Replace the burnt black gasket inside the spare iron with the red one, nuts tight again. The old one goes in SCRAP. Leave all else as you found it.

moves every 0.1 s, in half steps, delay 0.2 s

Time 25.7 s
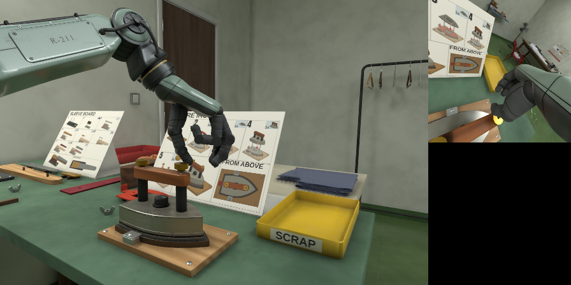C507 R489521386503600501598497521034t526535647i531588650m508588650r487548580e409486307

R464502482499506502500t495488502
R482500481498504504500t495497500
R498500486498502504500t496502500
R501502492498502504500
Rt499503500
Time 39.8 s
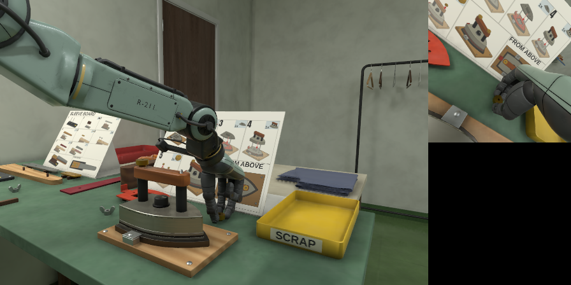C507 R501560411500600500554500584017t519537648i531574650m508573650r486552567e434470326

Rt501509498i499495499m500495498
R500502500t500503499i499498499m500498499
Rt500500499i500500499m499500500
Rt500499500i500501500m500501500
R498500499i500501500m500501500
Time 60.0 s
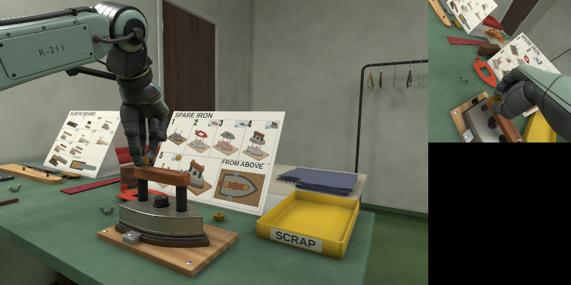C507 R459522395501600500496500600017t521538649i531575650m508574649r487551568e411487304

R501498503499420502500
R501498503499416502500
R499498502499414502500
R499498502499416502500
R499494502497446501500
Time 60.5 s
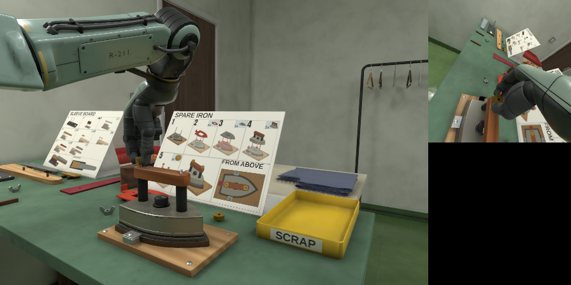C507 R459522395501600501427500569017t520538648i531574650m508573649r487551568e427476319

R499490502497480501500t499517495m500494498
hold
hold
R498496499t499514496i499491497m500495498
R500500500t500505499i500497499m500498499
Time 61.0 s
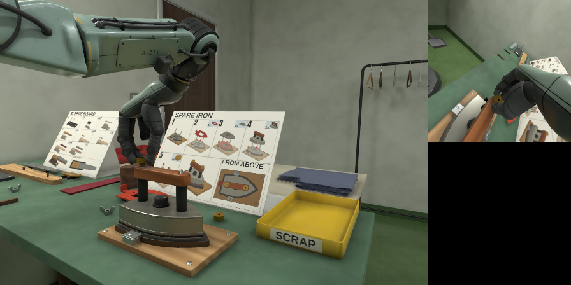C507 R459522396500600500409500541017t520538649i531574650m508574649r487551568e431472325

R500500500t501500500i500501500m500501500
R498500499500506500500t500499500
R498502499500536500500i499501500m500501500
R500502500500570500500t500500499m500501500
R498500499500584500500t500498500i500502500m500503500
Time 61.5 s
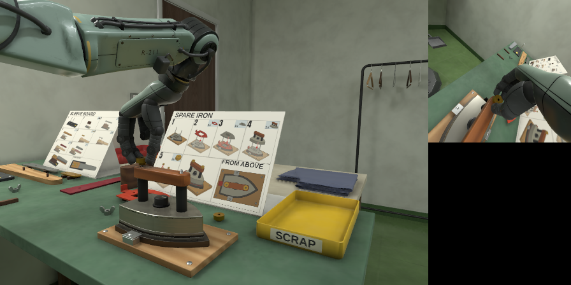C507 R459522396500600500412500547021t520535649i531576650m507575649r487551568e429474322

R497500497500586500500t501494500i500507500m500506500r500499503
R497502497500584500500t500492500i500508500m500507500r500499506
R498502499503578499500t500495500i500505500r500499506
R500502500501574498500m501503500r500499507
R498502499500570500500t500501500r500499506
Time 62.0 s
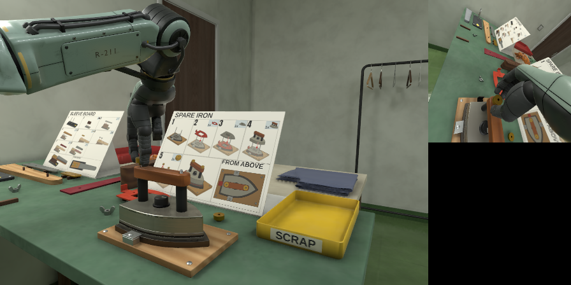C507 R459522395500600499471500596035t520528649i531584650m507582649r487550572e414485307

R498502499501568498500r500499505
R498502499501566498500
R498502499501564498500r500499501
R498502499499562497500
R500500500498562499500
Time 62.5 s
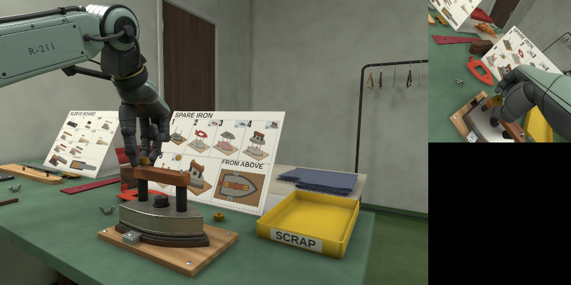C507 R459522395499600500536500593036t520529649i531584650m508584649r487549579e403489299

R500500500500564500500
R498502499498566499500
R498502499498566499500
R499500502499562497500
R499500502499540497500
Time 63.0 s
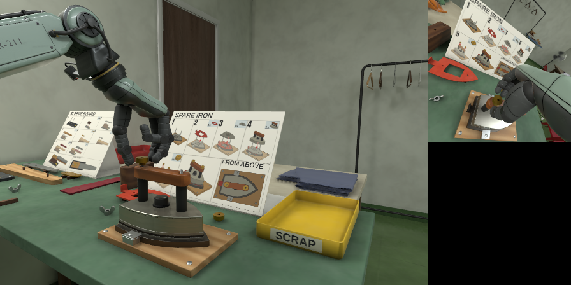C507 R459522395499600500584500555036t520529649i531584650m508584649r487548580e400489302

hold
hold
R501500498
R501500498499504502500t500501500i500498500m500499500
R500500500499530502500t500505500i500494500m500496500
